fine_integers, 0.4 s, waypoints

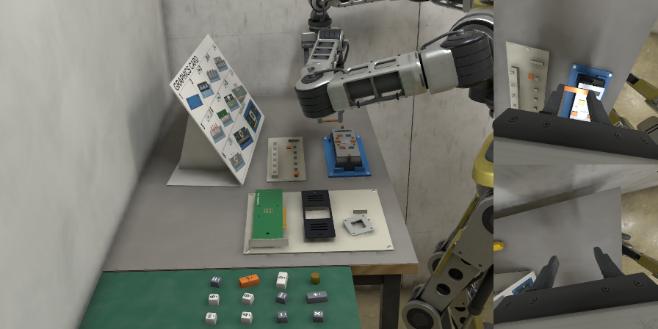R 560 -214 121, 0 0 -100, -88 -48 0, 67. L 420 30 80, 1 0 -100, -88 -47 -1, 43. Base. Camera -186 1391 722, 48 -75 -46, -86 -51 -7
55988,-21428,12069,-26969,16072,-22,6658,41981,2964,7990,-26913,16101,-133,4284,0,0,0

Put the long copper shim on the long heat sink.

55999,-21429,12065,-26959,16067,-14,6658,38530,2280,7736,-26947,16108,3,3288,-9,0,0
